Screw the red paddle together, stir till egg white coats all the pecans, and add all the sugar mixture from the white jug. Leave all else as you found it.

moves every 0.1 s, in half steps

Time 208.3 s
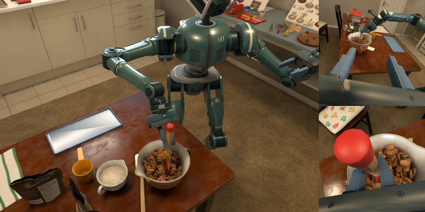C540 R507676406528572436410497457023e442635499 L623631467407518467467500594060e671682529

R453504499503500496500
R456502488500500500500
R466502481497500504500
R476502478
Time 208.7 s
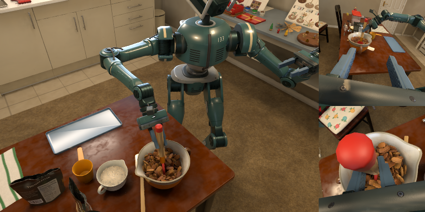C540 R499676405532571438410503457023e439637502 L623631467407518467467500594060e671682529

R485502483495502507500
hold
hold
hold
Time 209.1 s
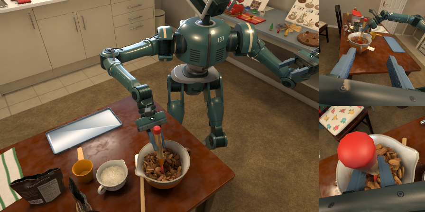C540 R498676403532571437410502457023e440637501 L623631467407518467467500594060e671682529

hold
hold
hold
R498496496
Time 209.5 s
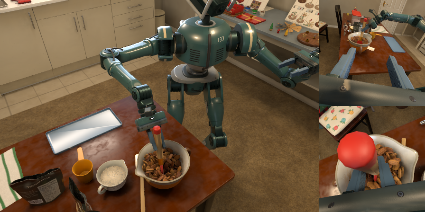C540 R498676403531571437410502457023e440637501 L623631467407518467467500594060e671682529

R513476498499500507500
R527450500502500508500
R525420501
R516404501e513462494
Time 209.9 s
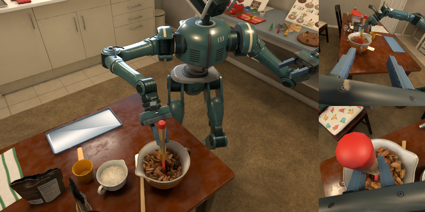C540 R502667403528573437410499457023e442633499 L622631466407518467467500594060e671682529

R518404500498500501500e516460492
R531412500e524460486
R557434503499500503500e534464479
R574460506500500504500e542468473
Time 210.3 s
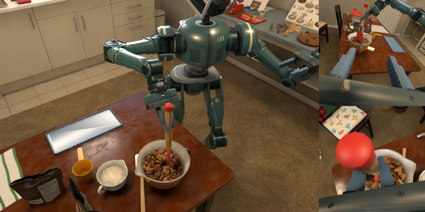C540 R509649404528573437410497457023e448625496 L622631467407518467467500594060e671682529

R576492505
R563520505501500502500
R533550504
R505568502
